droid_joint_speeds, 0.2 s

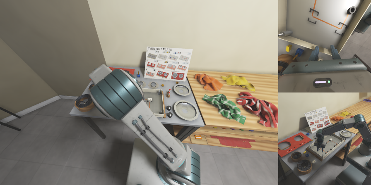R joints -77 36 -33 93 22 58 96, 375 438 83, -1 -1 -100, -85 -52 1, 40. Torso joints 425. Base. Camera 1 164 635, 65 11 -75, 17 -99 0

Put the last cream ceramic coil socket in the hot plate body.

[-0.30, 0.39, -0.18, -0.59, 0.23, 0.29, 1.08, 0.64, -0.005, 0.000, 0.000, 0.00]
